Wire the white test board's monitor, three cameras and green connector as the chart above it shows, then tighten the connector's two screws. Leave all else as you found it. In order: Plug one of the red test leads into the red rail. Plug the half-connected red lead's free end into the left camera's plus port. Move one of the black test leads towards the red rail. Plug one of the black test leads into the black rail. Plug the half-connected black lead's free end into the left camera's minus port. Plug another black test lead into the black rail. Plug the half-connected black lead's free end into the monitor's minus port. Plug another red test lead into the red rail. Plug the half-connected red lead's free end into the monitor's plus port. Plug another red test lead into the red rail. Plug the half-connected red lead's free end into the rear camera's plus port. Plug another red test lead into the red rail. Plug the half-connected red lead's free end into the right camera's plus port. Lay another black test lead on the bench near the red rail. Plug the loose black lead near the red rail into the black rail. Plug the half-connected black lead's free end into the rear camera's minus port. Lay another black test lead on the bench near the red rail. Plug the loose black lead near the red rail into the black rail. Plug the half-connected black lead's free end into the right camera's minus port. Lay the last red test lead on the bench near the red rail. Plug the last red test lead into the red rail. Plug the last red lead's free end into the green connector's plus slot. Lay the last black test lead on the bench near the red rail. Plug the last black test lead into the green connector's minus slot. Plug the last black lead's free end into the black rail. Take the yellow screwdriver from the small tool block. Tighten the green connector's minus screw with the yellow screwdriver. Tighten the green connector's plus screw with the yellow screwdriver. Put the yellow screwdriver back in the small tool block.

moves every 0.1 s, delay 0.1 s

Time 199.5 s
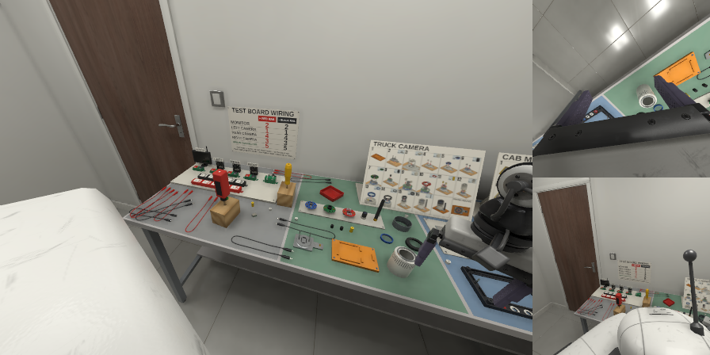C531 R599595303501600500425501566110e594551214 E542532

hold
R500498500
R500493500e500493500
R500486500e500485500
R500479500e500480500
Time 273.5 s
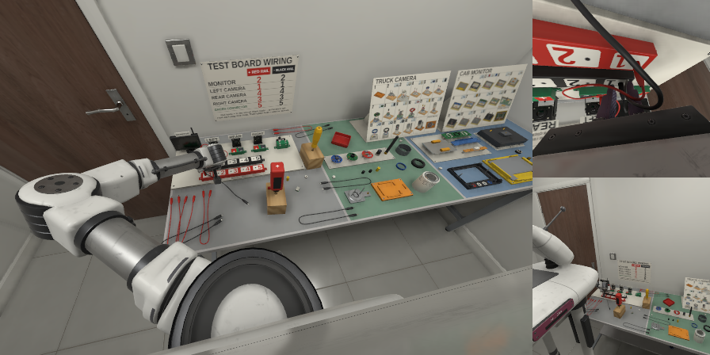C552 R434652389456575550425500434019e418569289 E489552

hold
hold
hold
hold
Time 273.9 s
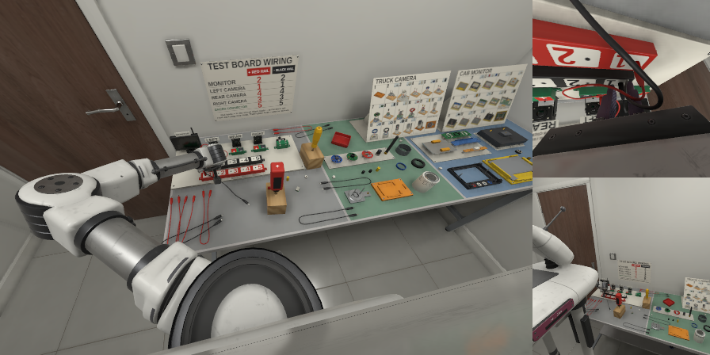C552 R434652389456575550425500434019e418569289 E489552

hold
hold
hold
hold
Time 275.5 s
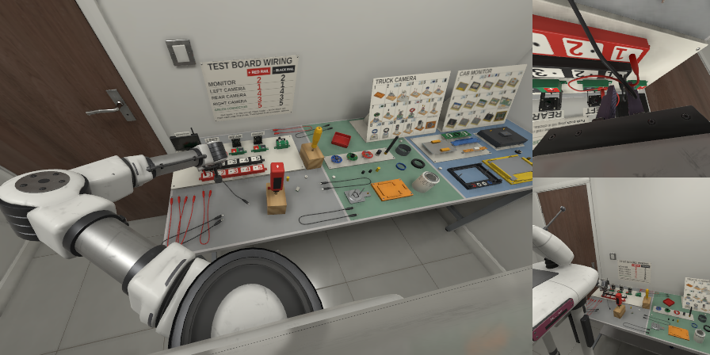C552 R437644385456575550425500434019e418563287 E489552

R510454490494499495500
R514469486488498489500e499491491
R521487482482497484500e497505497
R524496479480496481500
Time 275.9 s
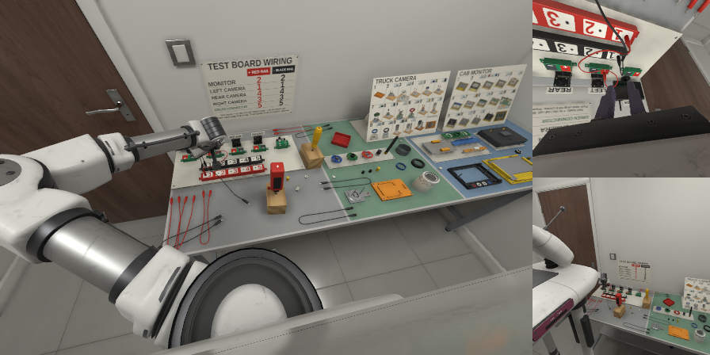C552 R442626380462582542426500433022e418552282 E489552

R525497479480496481500
R524499478480497481500
R524501478480497480500
R525503479480496479500
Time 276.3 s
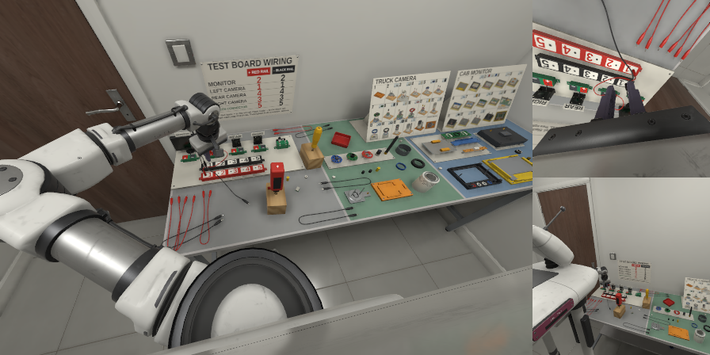C552 R453625370486598514429500429022e418555283 E489552

R525505479480496479500e501518511
R525507479481497480500
R524508479481497480500
R523509479481497479500e500522506
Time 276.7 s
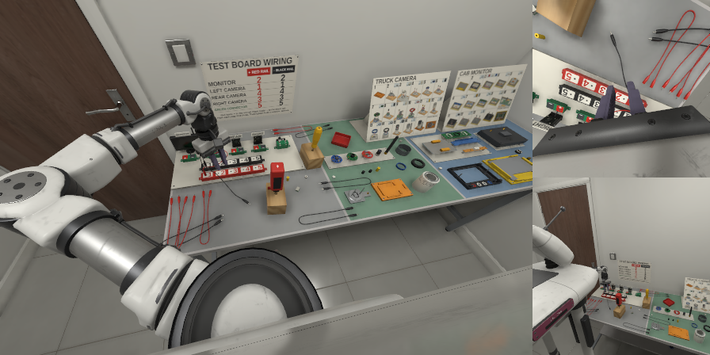C552 R463626361517597485433500426022e418563286 E489552

R522512480482496479500e500526505
R517520485482496479500e501535506
R511529490483497479500
R506537495486497483500
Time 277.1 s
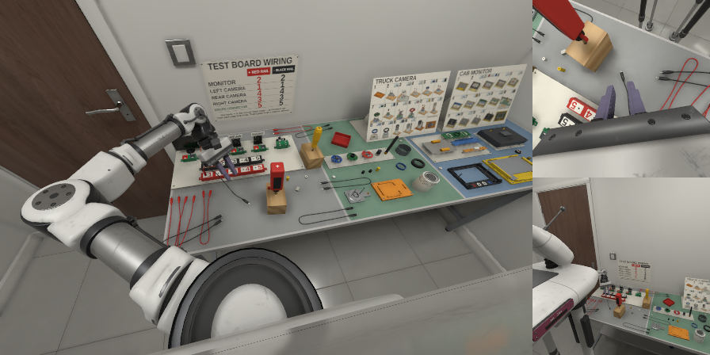C552 R472632353547580462437500422022e418576289 E489552

R503540498490498488500
R501533499495499493500
R500524500e505514505
R499512500500500500500e502503502
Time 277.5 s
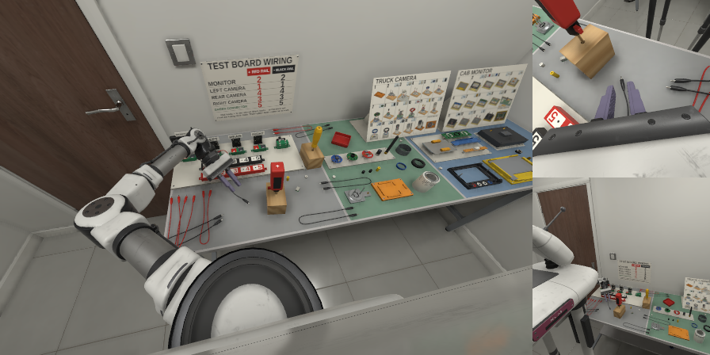C552 R474647351563562453440500420022e421592292 E489552

R500504499
R500501500
hold
hold
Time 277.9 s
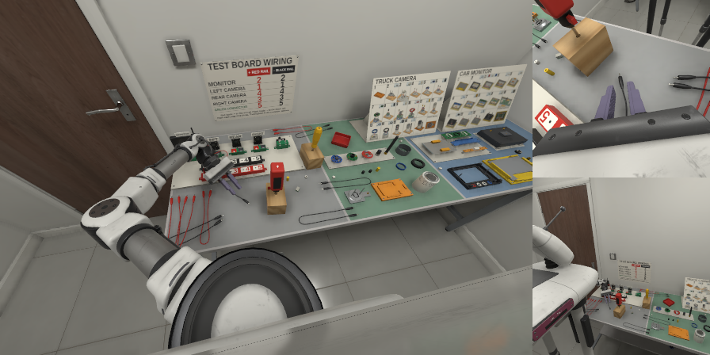C552 R474651351563562452439500420022e422594293 E489552

hold
hold
hold
hold
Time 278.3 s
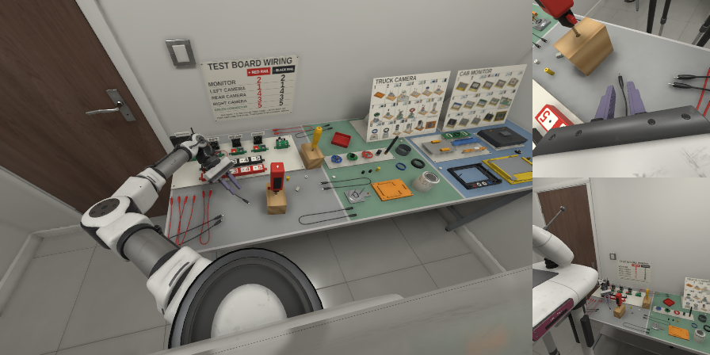C552 R474651351563562453440500420022e422594293 E489552

hold
hold
hold
R507504496
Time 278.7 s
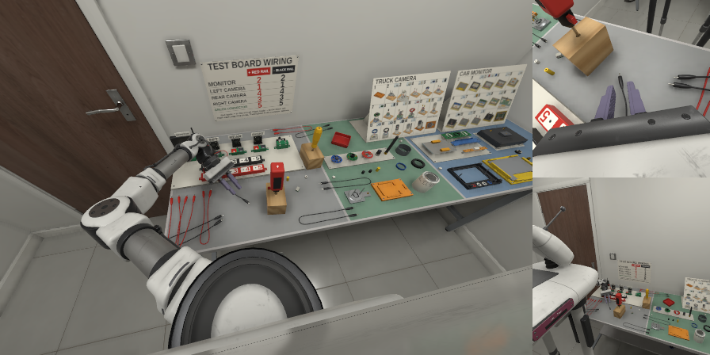C552 R474651351563562453440500420022e422594293 E489552

R513508492500499500500
R517512489500498500500
R518514488
R513515491
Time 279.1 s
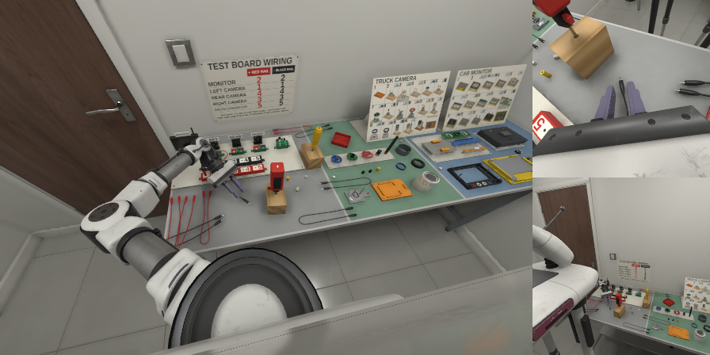C552 R480655348563562454441500419022e421597290 E489552

R506515496500499500500
R502511499
R501506499
R500504500
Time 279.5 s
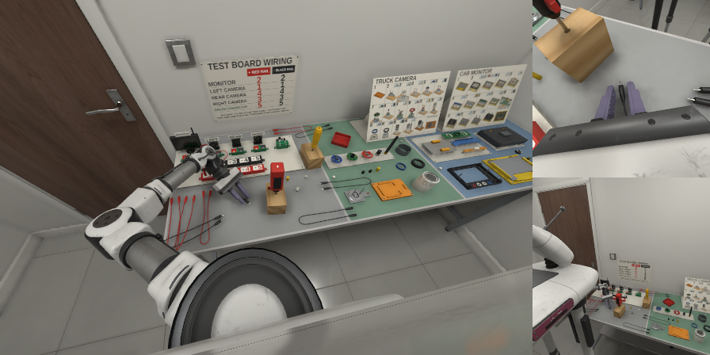C552 R482660346564562454442500419022e421600289 E489552

R500504500e500498501
hold
hold
hold
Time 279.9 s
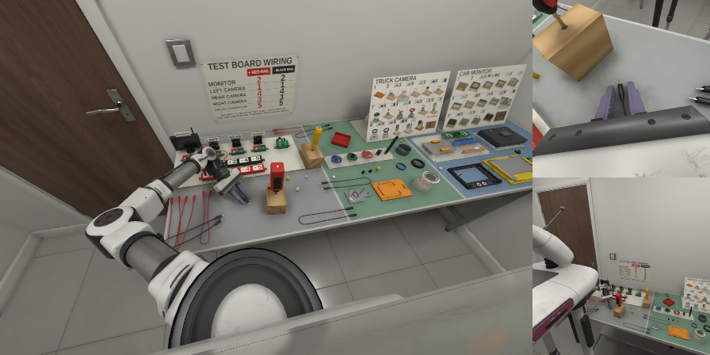C552 R482661346564562454442500419022e421600290 E489552

hold
R500501501500500500478
hold
R500500501
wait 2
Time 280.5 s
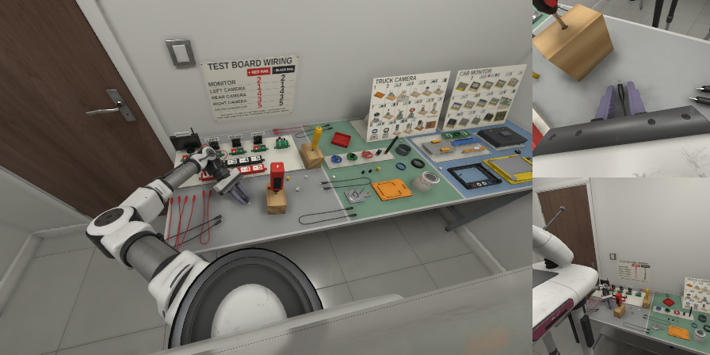C552 R482661346564561454442500419022e421600290 E489552

hold
hold
hold
R501487501
R500473501501501502500
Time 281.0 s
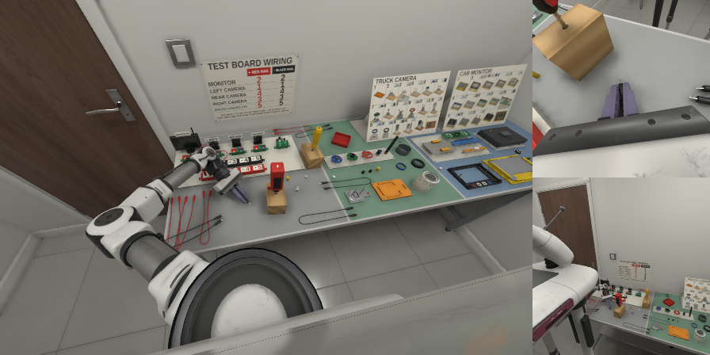C552 R482661346564562454442500419008e422599290 E489552

R499460501505502507500
R497452504509502511500e490458495
R489456516513503516500e495449502
R481465531516504521500
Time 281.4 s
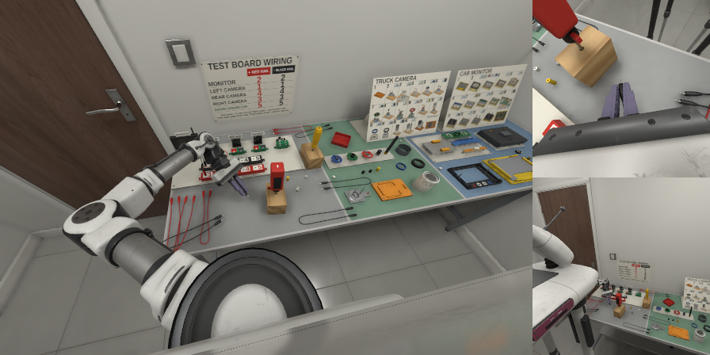C552 R482645347556571458440500420008e418588288 E489552

R475475543518504523500
R472482548519504523500e512464518
R470485550519504522500e513467516
R469487551520505522500e513471514
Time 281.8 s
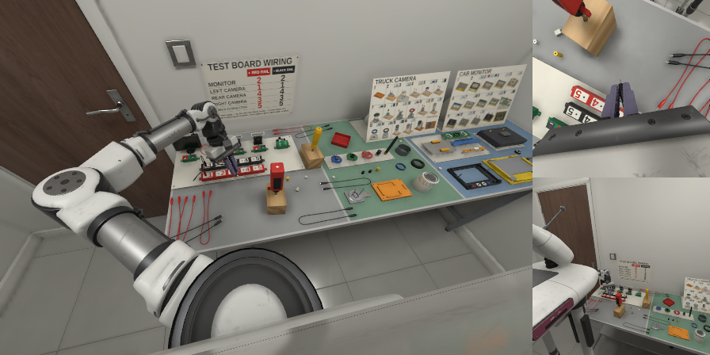C552 R472633364527593477435500424008e421569294 E489552

R469492551521505522500e512477512
R469497551521504522500e512483512
R469501552521504522500e511489511
R469504552522505522500e509495510
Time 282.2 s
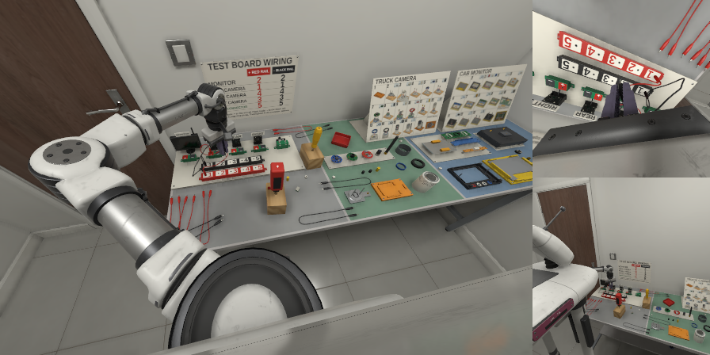C552 R459629386494600505431500428008e427558300 E489552

R469508550523505521500e508500511
R473513545522504519500e507505511
R483526528517503515500e504513509
R494538511511503510500e501521507
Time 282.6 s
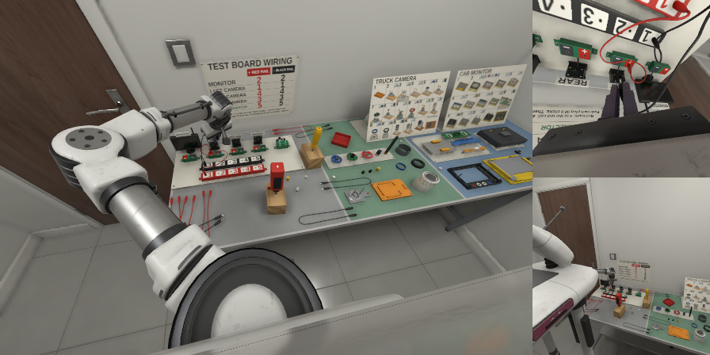C552 R446632407466586537426500432008e431558306 E489552

R499537502e500520505
R500528499
R500515498
R500506499500500500500
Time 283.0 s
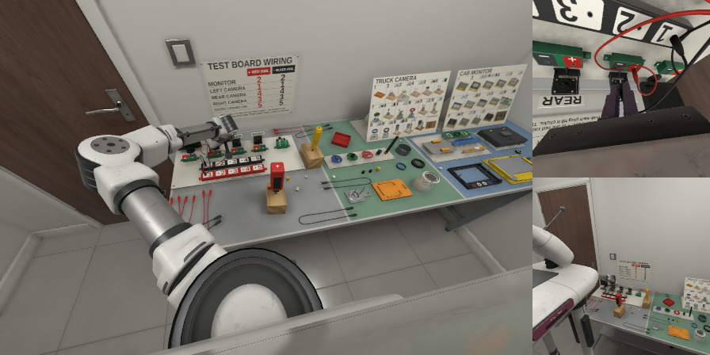C552 R444646410460579546425500434008e431565308 E489552

hold
hold
R501505499
R501509499
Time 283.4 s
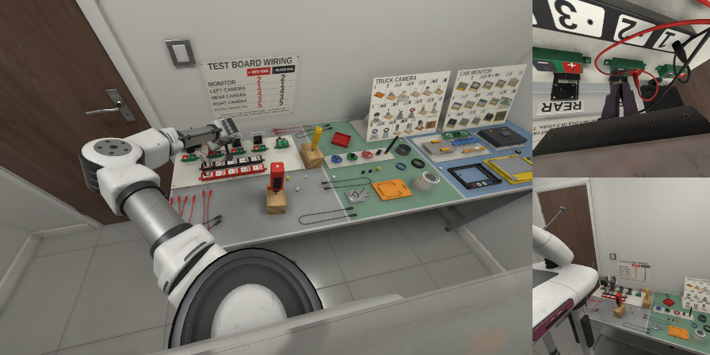C552 R444647410460579546425500434008e431566308 E489552

R501508499
R500505500
R500504500
R500504500
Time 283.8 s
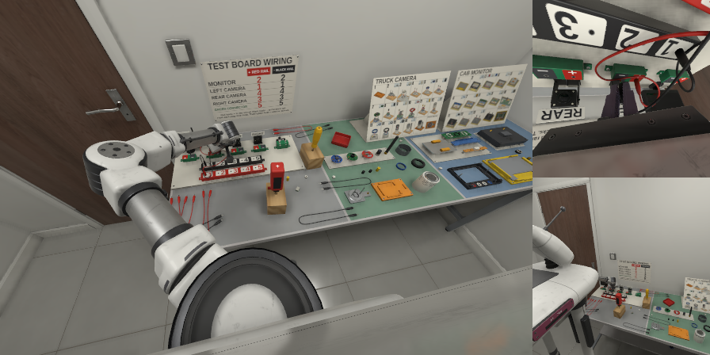C552 R445650410460579546425500434008e431569309 E489552

R500504500
hold
R500502500500500500500
hold
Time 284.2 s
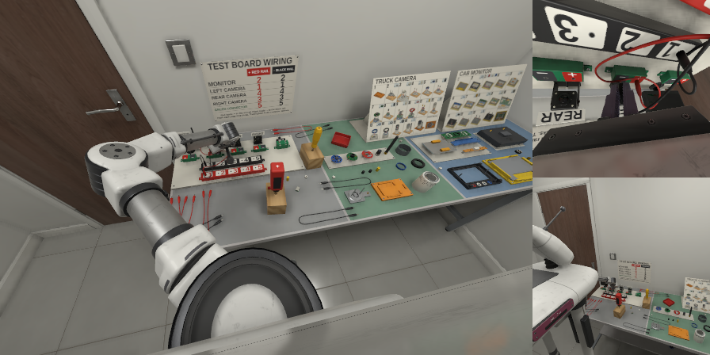C552 R445651410459579547425500434008e431569309 E489552

hold
R500504500
R500505500
R500507501
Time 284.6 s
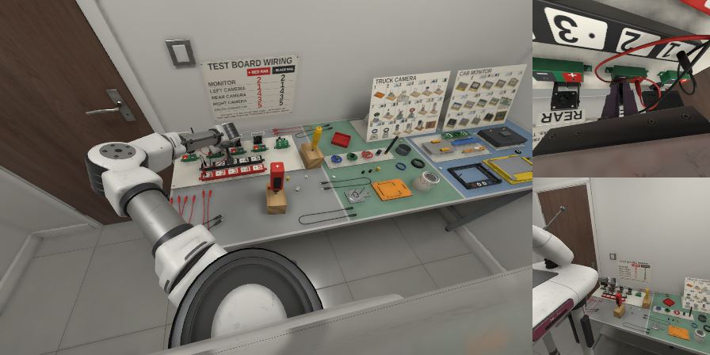C552 R445651410459578547425500434008e431569309 E489552

R500508501
R500508500
R499509500
R499510500e502502503
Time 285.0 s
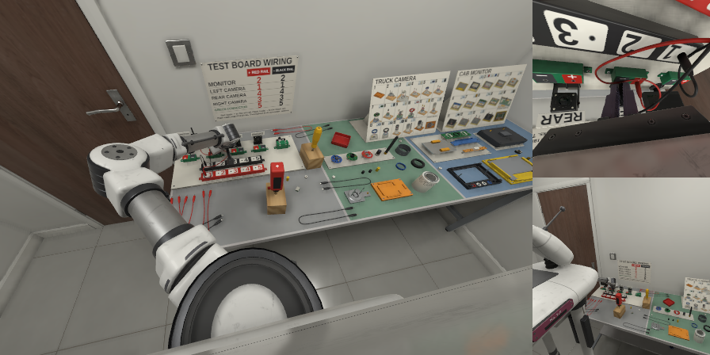C552 R445652410459578547425500434008e431570309 E489552

R500511501
hold
hold
R500510500
R500511500
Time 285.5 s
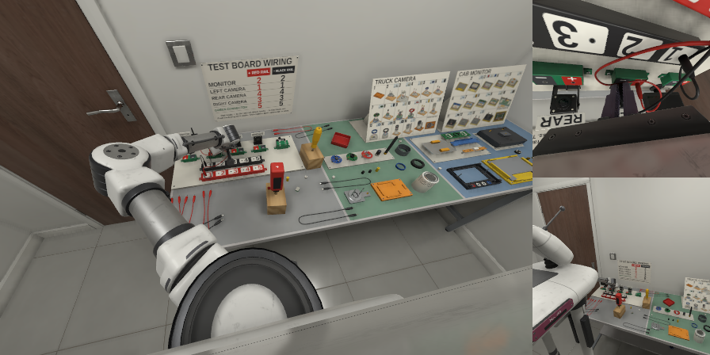C552 R445653411459578547425500434008e432570310 E489552

R500512500
R500513500
hold
hold
R500506500
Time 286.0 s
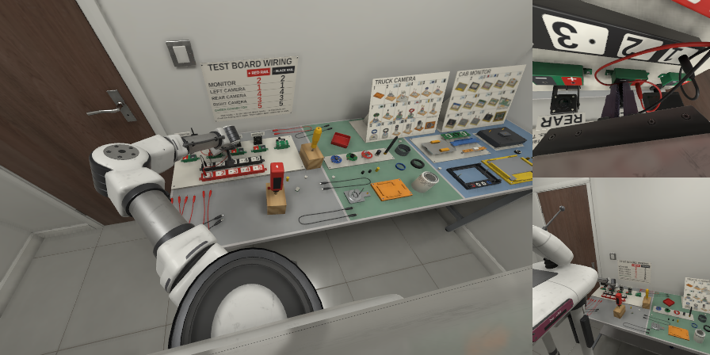C552 R444653411458577548425500434008e432571310 E489552

R500499500
R500498500
hold
R500498500
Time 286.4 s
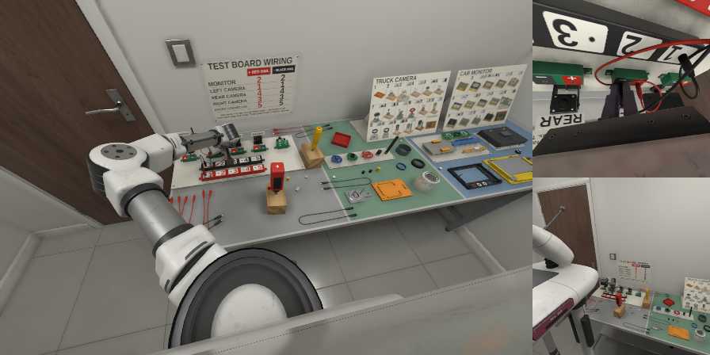C552 R445652410460579546425500434008e431570309 E489552

R500498500
hold
R500496500
R500494500
R500492500
R500491500
